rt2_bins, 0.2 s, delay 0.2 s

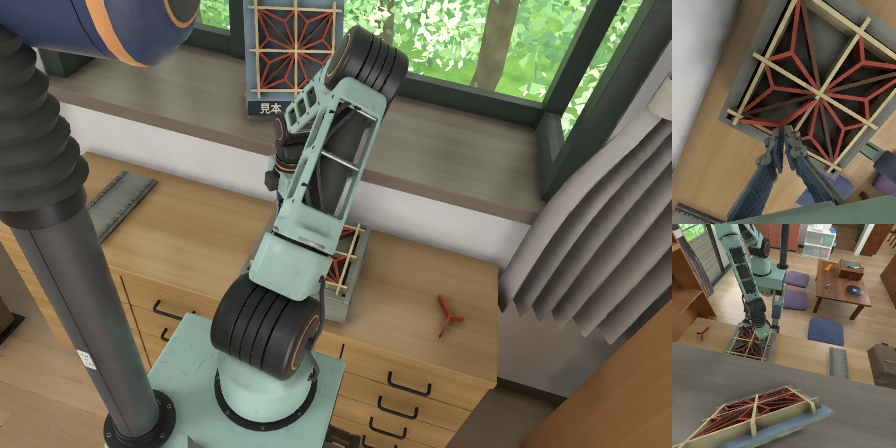R 510 144 131, -1 5 -100, -70 -72 -3, 5. Base. Camera -272 -111 934, 71 11 -69, 26 -96 12

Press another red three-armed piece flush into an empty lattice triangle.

0 129 128 128 128 134 129 255 128 128 128
